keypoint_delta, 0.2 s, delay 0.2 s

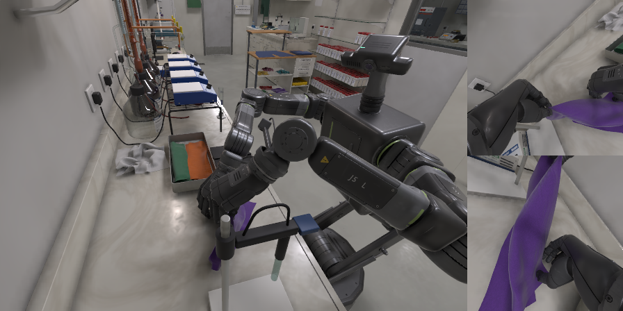R -33 532 458, 0 100 0, -64 0 -77, 25, tips 15 27 124, 21 66 125, 4 66 125, -12 66 122, -28 69 109. L -4 380 318, -3 100 0, 98 3 18, 0, tips 16 -40 126, 21 -54 127, 4 -49 126, -13 -48 122, -28 -49 110. Base. Camera 547, 1 57 82, 100 -2 0

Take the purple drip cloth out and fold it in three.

R503500504493501491508500509t500505500i500493500m500494500r500492500l501491500 L500500500t500483494i500511496m500505497r500500500l500500500 B500500500
